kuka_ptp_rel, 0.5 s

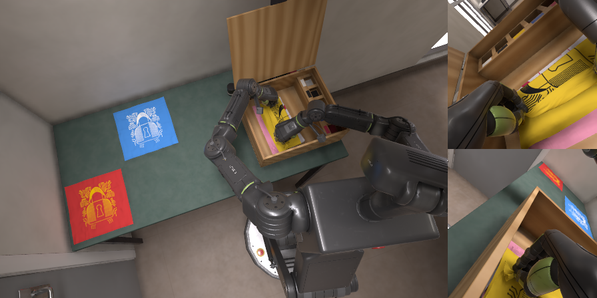R joints 52 18 -75 91 77 -62 -42, 377 66 40, 1 1 -100, -24 97 0, 0, tips 15 39 122, 21 46 124, 4 44 124, -13 47 121, -28 49 109. L joints 56 26 -62 63 87 -63 -56, 555 103 39, -1 1 -100, -20 98 1, 0, tips 16 -61 117, 21 -65 124, 4 -56 123, -12 -60 122, -28 -62 109. Torso joints 470. Base. Camera -19 338 1194, 32 -1 -95, -13 -99 -3

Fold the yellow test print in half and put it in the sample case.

R: PTP_REL {A1 -0.05, A2 1.00, A3 0.32, A4 0.51, A5 0.50, A6 -0.19, A7 -0.59}
L: PTP_REL {A1 0.13, A2 -0.69, A3 0.22, A4 -0.53, A5 0.14, A6 0.09, A7 -0.04}
